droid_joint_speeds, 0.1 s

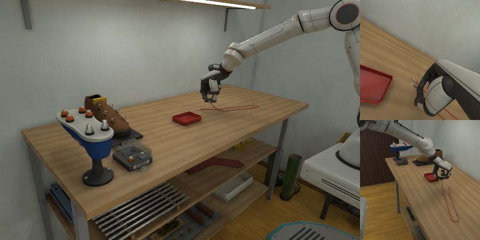R joints -19 22 98 -41 35 41, 713 184 64, 0 0 -100, 99 -12 0, 0, tips 25 57 154, 26 75 157, 10 64 92, -14 60 81, -31 59 74. Torso joints 390. Base. Camera -174 1013 445, 75 -55 -37, -58 -81 4

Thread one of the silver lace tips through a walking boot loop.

[-0.07, -0.40, 0.29, 0.00, 0.14, -0.05, 1.00, 0.000, 0.000, 0.000, 0.000, 0.000, 0.000, 0.000, 0.000, 0.000, 0.000, 0.000, 0.000, 0.000, 0.000, 0.000, 0.000, 0.000, 0.000, 0.00]
